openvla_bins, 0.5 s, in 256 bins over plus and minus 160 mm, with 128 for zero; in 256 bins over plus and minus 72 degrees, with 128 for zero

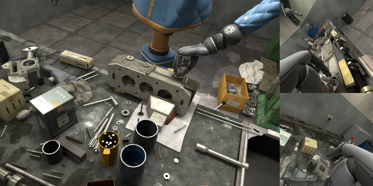R -261 -353 763, -9 73 68, -87 28 -41, 96, tips 17 -13 122, 29 106 123, 6 107 125, -18 107 121. L 158 -86 803, -32 82 47, 92 38 -5, 6, tips 16 -32 123, 25 -62 125, 6 -45 63, -14 -43 56. Camera 647, 9 -73 -68

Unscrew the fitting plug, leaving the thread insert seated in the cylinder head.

128 128 128 128 128 128 255 128 128 128 128 128 128 128 128 128 128 128 128 125 128 128 122 173 170 24 128 129 128 128 126 128 128 128 130 128 128 129
